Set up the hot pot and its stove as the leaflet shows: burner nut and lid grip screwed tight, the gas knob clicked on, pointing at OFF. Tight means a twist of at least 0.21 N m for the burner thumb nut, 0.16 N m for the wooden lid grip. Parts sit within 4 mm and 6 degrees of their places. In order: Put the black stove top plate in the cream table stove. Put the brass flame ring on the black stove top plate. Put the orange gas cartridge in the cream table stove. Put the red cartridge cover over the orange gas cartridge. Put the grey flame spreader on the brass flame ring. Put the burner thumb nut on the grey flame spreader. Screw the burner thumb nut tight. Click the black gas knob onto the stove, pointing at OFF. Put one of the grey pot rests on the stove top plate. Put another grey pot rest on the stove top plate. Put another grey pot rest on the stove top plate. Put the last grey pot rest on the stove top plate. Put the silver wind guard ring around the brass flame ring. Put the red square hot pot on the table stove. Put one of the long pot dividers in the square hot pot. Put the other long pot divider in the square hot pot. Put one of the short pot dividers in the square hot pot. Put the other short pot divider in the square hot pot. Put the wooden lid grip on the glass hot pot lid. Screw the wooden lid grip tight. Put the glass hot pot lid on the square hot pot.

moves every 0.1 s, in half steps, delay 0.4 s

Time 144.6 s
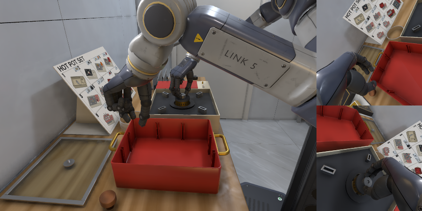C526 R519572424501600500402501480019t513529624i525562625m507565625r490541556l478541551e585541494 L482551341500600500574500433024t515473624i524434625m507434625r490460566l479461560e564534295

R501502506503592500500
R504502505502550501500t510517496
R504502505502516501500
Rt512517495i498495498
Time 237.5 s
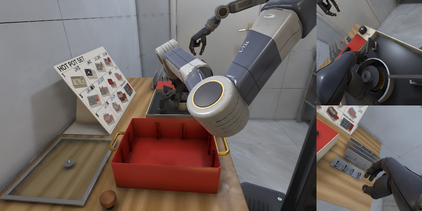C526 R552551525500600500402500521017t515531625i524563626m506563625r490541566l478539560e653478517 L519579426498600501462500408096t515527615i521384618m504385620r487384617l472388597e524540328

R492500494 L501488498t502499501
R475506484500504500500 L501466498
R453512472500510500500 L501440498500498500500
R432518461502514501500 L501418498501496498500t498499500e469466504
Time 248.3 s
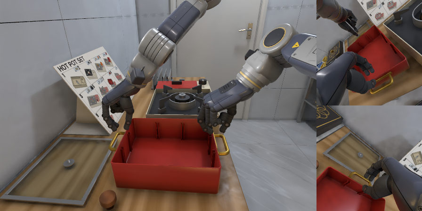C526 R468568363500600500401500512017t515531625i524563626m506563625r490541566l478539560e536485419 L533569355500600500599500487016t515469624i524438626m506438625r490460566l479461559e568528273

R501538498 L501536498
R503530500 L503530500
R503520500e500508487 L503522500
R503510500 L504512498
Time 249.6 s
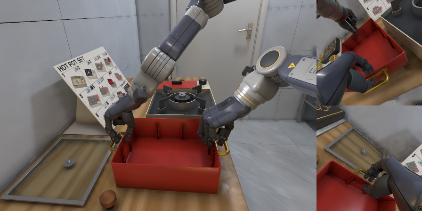C526 R467579363499600500401499512008t515535625i524558626m506558625r490541566l478539560e536491416 L533579355500600500599500488008t515465624i524442626m506441625r490460566l479461559e572530273

Rt501518494i497492496m500495496r500500498l501501498 Lt502484494i498509497m499507496r500500497l500500497
Rt502525491i497488496m500492495r500500497l501500497 Lt503479491i497512495m499510494l501500497
Rt502525491i497488495m499491495l501500497 Lt502480492r500500497
Rt502523491i497487495r500500497l501500497 Lt502480492m499510495r500500497l501499498
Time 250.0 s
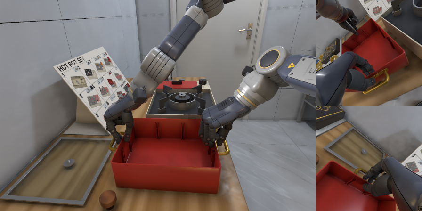C526 R467579363499600500401499512005t515534625i524554626m506554626r490541566l478539560e536491416 L533579355500600500599500488005t515464625i524444625m506443626r490460566l479461559e572530273

Rm499490495r500500497 Li498512496l501499498
Rl500500498 L503498500r500500497l500500498
Rr500500497l500500498 Lr500500497l500500498
hold
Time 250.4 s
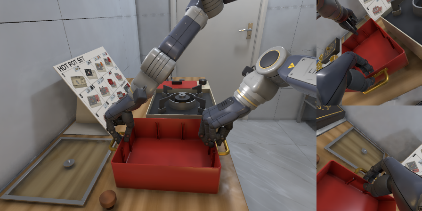C526 R468579363500600500401500512003t515537625i524555626m506555625r490540563l479539557e536491416 L533579355500600500599500488003t515462624i524445625m506444625r490460562l479461556e572530273

R502494501r500501497l500501498 L503496500r500499497l500499498
R502478501 L503478500
R501456498 L503456500e482492501
R501424498r500501498l500501499 L503428500r499499499l500499499e473486502
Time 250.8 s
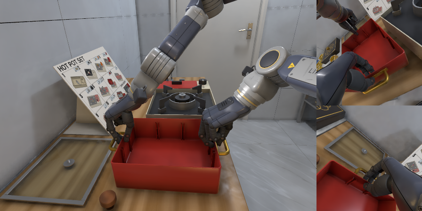C526 R468579363500600500401500512003t515537625i524555626m507555625r490540560l479539554e536491416 L533579355500600500599500488003t515462624i525445626m505444625r490460559l479460554e572530273

R503400500 L504404501e468482509
R503388500 L504392501e464476515
R503388500r499501499l500501499 L503392500r500498499e460474517
R504396515500506500500 L504400501500506500500e458472516
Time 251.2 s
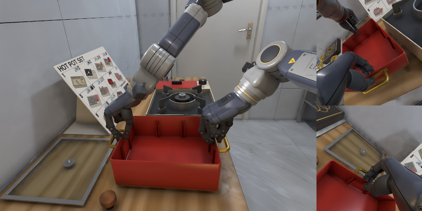C526 R467571363500600500401500512003t515537625i524555626m507555625r490541557l479540552e536486419 L533571355500600500599500488003t515462624i525445626m505445625r490459557l478459552e569528273

R510412533500512500500 L505416504499514502500e462472511
R515442554500520500500 L507446508499522502500e476478499
R520472570501528498500 L507476510500528500500e490486487
R525488576500530500500 L506492509500530500500e497492480
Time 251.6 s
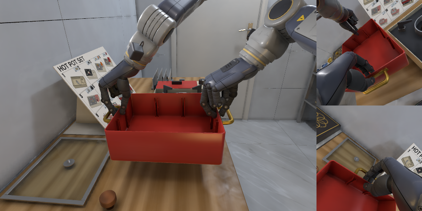C526 R468548365499600500401499514003t515537625i524554626m507555625r490542556l478542551e536474425 L533548355500600500599500486003t515462624i525445626m505444625r490457556l478459551e561523277

R526492575500530500500 L504496508500530500500e498492479
R527492573500530500500 L501494508500530500500e496490479
R529492572500530500500 L499494512500530500500
R531494571501530498500e525494534 L498494513500530500500
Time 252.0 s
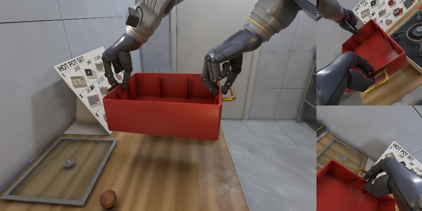C526 R472541379499600500406500533003t515537625i524555626m507555625r490543556l478542551e540469434 L534541357499600500594500467003t515462624i525445626m505445625r490457556l478459551e558520275

R534494571501530498500e521490528 L498494513503530500500
R535494569502530501500e527496530 L495494514503528500500i496512495
R537492568502530501500e527496530 L495494514500528500500
R539492567501530498500e527496528 L494494515500530500500
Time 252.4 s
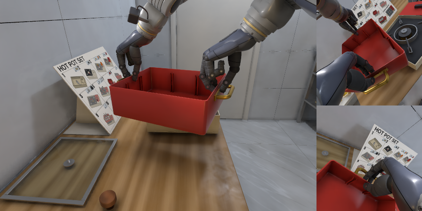C526 R477541393499600499414500551003t515537625i524555626m507555625r490543556l478542551e546468443 L533541360500600499586500448003t515463624i525445626m505445625r490457556l478459551e557518272

R541494566501530498500e528496526 L490494517502530501500
R540494563500530500500e529496524 L488494519502530501500
R542492561500530500500e530500523 L488494519500530500500
R543492560500530500500e530498523 L489494522500530500500
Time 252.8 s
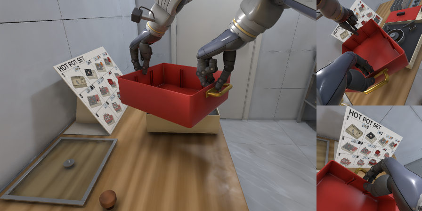C526 R484541409499600500429499570003t515537625i524554626m507555625r490543556l478542551e553467450 L531541363500600500572500430003t514462624i523445626m505445625r490457556l478459551e555514270

R544494558500530500500e532498524 L488494523500530500500
R545492556501530498500e529500522 L485494524500530500500
R546492555501530498500e531496518 L484496525500530500500
R548494553500530500500e533498520 L483496530502528501500
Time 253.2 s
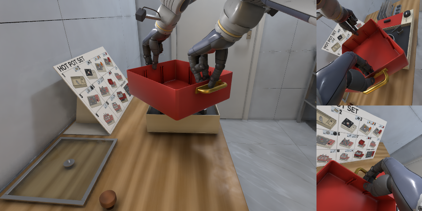C526 R493541424500600500447500585003t515537625i524554626m507555625r490543556l478542551e561466456 L528541368500600500553500415003t514462624i523445626m505445625r490457556l478459551e551510271

R549494552502530501500e534496518 L483494530502528501500
R548492549503528500500 L482492531500530500500
R548492546501528498500 L482494534500530500500t501480492
R548492546500530500500 L482494537500530500500
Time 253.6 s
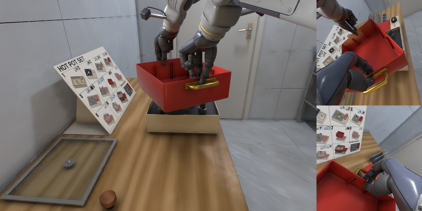C526 R503540437500600500468500595003t515537625i524554626m507555625r490543556l478542551e569466462 L524541375500600500532500405003t514462624i523445626m505445625r490457556l478459551e547505276

R550494543500530500500 L482496537500530500500
R547496538500528500500e527502510 L482498537500528500500
R540502533500526500500e521502508 L485502534500524500500
R527512520501516498500e508506503 L493512520502516501500
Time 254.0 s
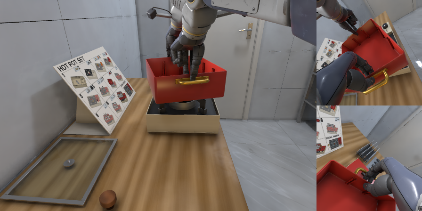C526 R514540450500600501493499600003t515537625i524554626m507555625r490543556l478542551e577466465 L518540384500600500507500400003t514462624i523445626m505445625r490457556l478459551e542501285

R514520505501506498500e498514499 L499520504e502504511
R504510498e494508498 L502514497500502500500
R502498497
hold
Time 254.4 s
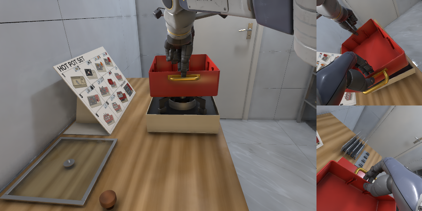C526 R522542457500600500512500599003t515537625i524554626m507555625r490543556l478542551e583467467 L515542392500600501489501401003t514462624i523445626m505444625r490457556l478459551e541499296

L504494495
R504496498 L504496495
R505504496 L504508495
R505512496502502501500t503523491i498488495 L502518494502500501500
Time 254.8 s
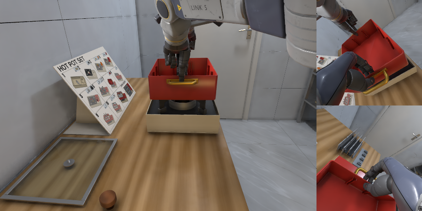C526 R522544457500600501512499599003t515537625i524554626m507555625r490543556l478542551e583468467 L515545392500600501488501401003t514462624i523445626m505445625r490457556l478459551e541499296

R502514497 L502518494
R502512497 L502514494
R504504498i497490496
L504498498
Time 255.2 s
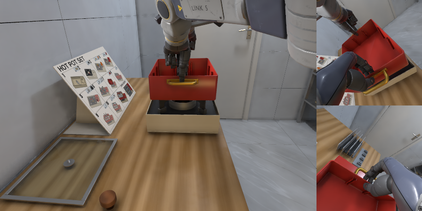C526 R523546457500600501512499599003t515537625i524554626m507555625r490543556l478542551e582469467 L515546392500600501488501401003t514462624i523445626m505445625r490457556l478459551e542500296

hold
hold
hold
R501498498t501516494i498492497m499493496 L504500495t501486495i499509496m500506497
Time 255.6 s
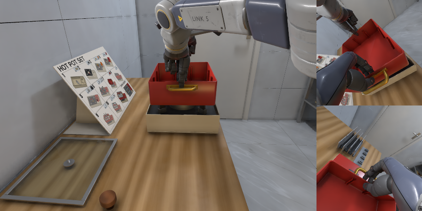C526 R523549457500600501513499599003t516537625i525554626m507555625r490543556l478542551e582471467 L514549392500600501488501401003t514462624i523445626m505445625r490457556l478459551e542502296

Rt500505499i499498499m500498499 Lt500496499i500503499m500502499
Rt500499500i500501500m500501500 Lt500501500i500499500m500499500
Rt500498500i500503500m500502500 Lt500502500i499498500m500498500
Rt500497500i500504500m500504500 L502500497t500503500i499497500m500497500
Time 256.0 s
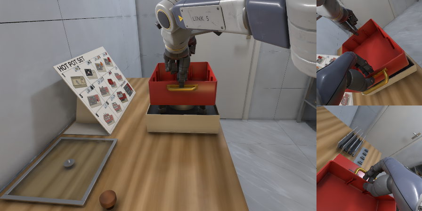C526 R523549457500600501513499599003t516537625i525554626m507555625r490543556l478542551e582471467 L514550392500600502488502401003t514462624i523445626m505444625r490457556l478459551e543502296

Rt500497500i500505500m500505500 Lt500505500i500495500m500496500
Rt500495499i499507500m500506500r500498503l500500503 Lt501504500i500494500m500495500r500501502l500501504
Rt500498499i499505499m500504500r500498506l501498505 Li501496500m501497500r500502506l500501503
Ri499502499r500499505l500499503 Li501499500r500502504l501502506
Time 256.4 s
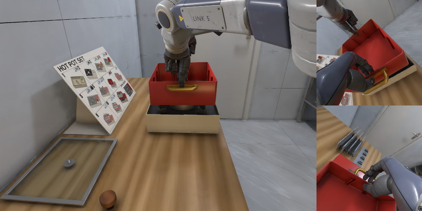C526 R523549457500600501513499599008t516534625i525557626m507557625r490543556l478542551e582471467 L514550392500600501488501401008t514464624i522442626m505442625r490457556l478459551e543502296

Rr500500503l501498505 Lt501502501r500502506l501501504
R504494498r500500502 L502494497r500501505l500500503
R504474498 L502474497t501503501l500500502
R499456494500496500500r500499504l501500502e499472502 L503456492t501507501i500496500m500496500
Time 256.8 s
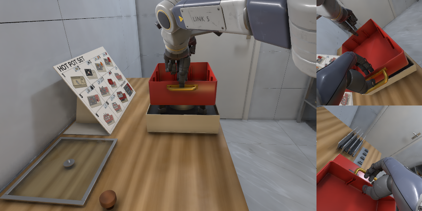C526 R522549457500600501513499599017t515530624i524562625m507561625r490541561l478540555e582471467 L514550392500600501488501401015t514467624i523437626m506438625r490459560l478460555e543502296

R490450480500486500500t500506499i499498500m499497499r500500503 L507450468500492500500t500514500i500487500m500487500r500500501
R479456464500476500500t500503500i500498500m500498500 L510458437500484500500t500516500i500484500m500484500r500500501l501500501e499496434
R472474451500470500500t500507498i499497499m500496499 L511478413500478500500e512508411
R468492449500466500500t500498500i500501500m500501500r500500501 L513498400500474500500e527522405
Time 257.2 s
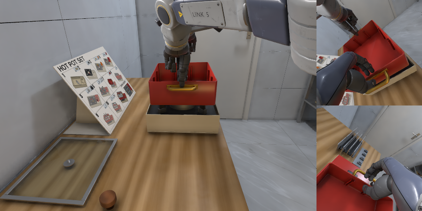C526 R522544457500600501512499599017t515531624i524562625m507562625r490540563l479539558e582468467 L514545391499600501488501401018t515470625i524437626m506437625r490460565l478461558e542500295

R468500449500464500500t500506498i500497499m500497499r500500499l500500499 L514504395498472499500e538530406
R467502450499464502500t501511497i499494499m499495498r500500497l500500497 L513504397498472499500e545528411
R469502452499464502500t502518494i499491498m499491497 L514506398498472499500e553526417
R469500452500464500500i499493498r500500497 L514504398498472499500e559526422
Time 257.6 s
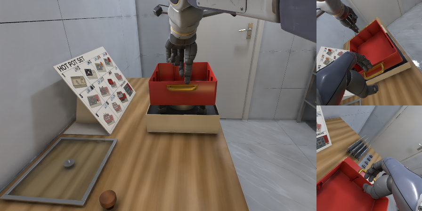C526 R516538448500600501490499599009t516536623i523560625m507559625r490540566l479539559e578464466 L516540374499600501504502400049t515485625i524421626m506421625r490460566l479461559e544502276

R468500449500466500500t499489504i501505502m501505503r500500502l500500502 L513504397498472499500e567524428
R468500449500466500500m501507503r500500502l500499502 L511506396498472499500e573522433
R468500449499464502500l500500502 L514506395498474499500e578520439
R468500449499464502500i500502500r500500502l501500501 L514506395498474499500e582518447
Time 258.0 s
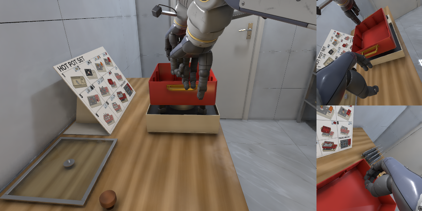C526 R508539437500600501462499593000t516546620i523555624m505553622r490540563l479539557e573463463 L519541351499600501526501404050t515486625i524421626m506421625r490460566l479461559e557509257

R469500452500464500500 L513504397498472499500e585516454
R468500453500466500500 L513506397498472499500e586512462
R467500450499466502500 L513506397498472499500e587510471
R467500450499464502500 L511504398500472500500e585506477
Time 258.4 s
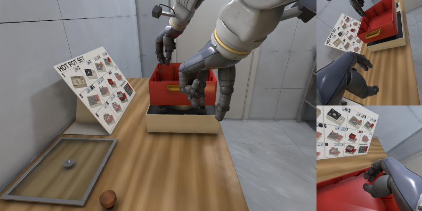C526 R501539425499600500439499579011t515534625i524560626m506560625r490540565l478539559e567463460 L521542328499600501546501411050t515486625i524421626m506421625r490460566l479461559e575514243

R469502452500464500500 L511504398500474500500
R469500452500466500500 L513506397498472499500
R469500452499466502500 L513506397498472499500
R469500452499464502500 L513504397498472499500
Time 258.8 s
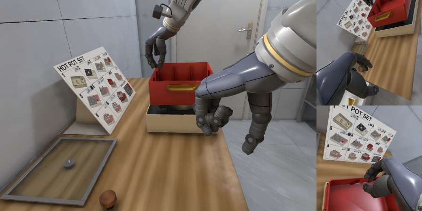C526 R493540415500600500419500559012t515534625i523560625m506560625r490540566l479539559e562463457 L524543305499600501565501424050t515486625i524421626m506421625r490460566l479461559e596517236

R469500452500464500500e477498480 L514504398498472499500e558492499
R469502452500466500500e474496478 L513506400498472499500e553492500
R466502452499466502500e476502479 L511506398500472500500e545494504
R466500452499464502500 L513504397500472500500
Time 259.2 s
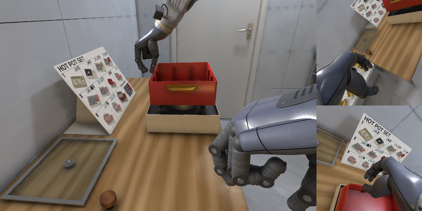C526 R485540404500600500406500535012t515534625i523560625m506560625r490540566l479539559e558465454 L526544282499600500580501440050t515486625i524421626m506421625r490460566l479461559e613518235

R468500453500464500500 L513504397498474499500
R469502452500464500500 L512504404498474499500
R469508452499466502500 L510504417500476500500
R469520454499466502500e474516471 L509502432500482500500
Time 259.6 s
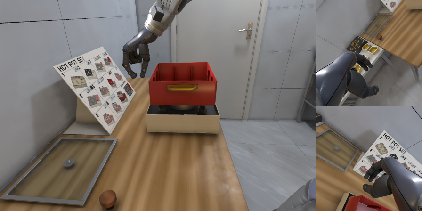C526 R478541393500600500400500508012t515534625i523560625m506560625r490540566l479539559e552464449 L528546259499600500591501458050t515486625i524421626m506421625r490460566l479461559e625516236

R474548461500470500500e472532464 L506502455498488499500
R480572470500476500500e476550465 L505500476498492499500
R489584484e484554471 L503500492
R500580497e495548484
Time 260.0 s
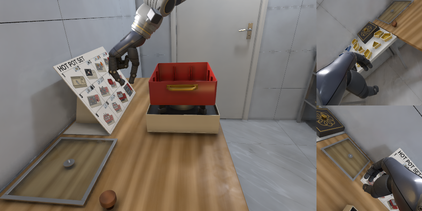C526 R469545381500600500402500478012t515534625i523560625m506560625r490540566l479539559e546467443 L530547238500600500597500476050t515486625i524421626m506421625r490460566l479461559e629516237

R503558502499500502500
R503534502
R503514502
hold
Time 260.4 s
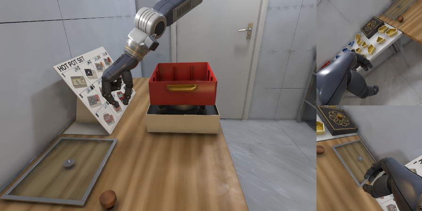C526 R467563377501600500405501470012t515534625i523560625m506560625r490540566l479539559e543477437 L531547236501600500598499478050t515486625i524421626m506421625r490460566l479461559e630515237

hold
hold
hold
hold
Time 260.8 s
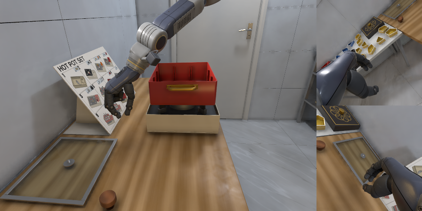C526 R467566377500600500405500470012t515534625i523560625m506560625r490540566l479539559e543481436 L531547236500600500598500478050t515486625i524421626m506421625r490460566l479461559e630516237

hold
R503500502
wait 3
B501497498
B502490493
B504480487
L501496508499500502500 B507470481
B509461475
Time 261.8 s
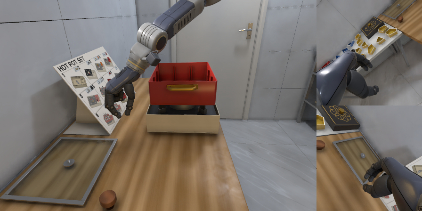C526 R467566378500600500404500471012t515534625i523560625m506560625r490540566l479539559e543481437 L530547237500600500598500478050t515486625i524421626m506421625r490460566l479461559e629516237

B510454470
B511447465
B511442462
B512439460
